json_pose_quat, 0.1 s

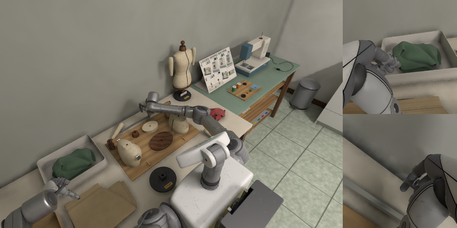R 845 -216 48, 0 0 -100, 100 4 0, 46, tips 11 7 133, 16 91 132, 7 47 80, -11 43 72. L 481 420 252, 11 -41 -91, -97 -26 0, 104, tips 9 10 133, 25 -112 135, 6 -113 135, -11 -113 131. Base. Camera -129 322 1063, 56 -46 -69, -66 -75 -3
{"right": {"position": [0.845, -0.216, 0.048], "rotation": [0.002, -0.693, -0.721, 0.000], "gripper": 0.046, "thumb": [0.011, 0.007, 0.133], "index": [0.016, 0.091, 0.132], "middle": [0.007, 0.047, 0.080], "ring": [-0.011, 0.043, 0.072]}, "left": {"position": [0.481, 0.420, 0.252], "rotation": [0.131, 0.775, -0.593, 0.172], "gripper": 0.104, "thumb": [0.009, 0.010, 0.133], "index": [0.025, -0.112, 0.135], "middle": [0.006, -0.113, 0.135], "ring": [-0.011, -0.113, 0.131]}, "base": [0.000, 0.000, 0.000]}

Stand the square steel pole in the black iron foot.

{"right": {"position": [0.846, -0.216, 0.046], "rotation": [0.003, -0.696, -0.718, 0.001], "gripper": 0.033, "thumb": [0.013, 0.017, 0.124], "index": [0.016, 0.082, 0.123]}, "left": {"position": [0.482, 0.420, 0.252]}}
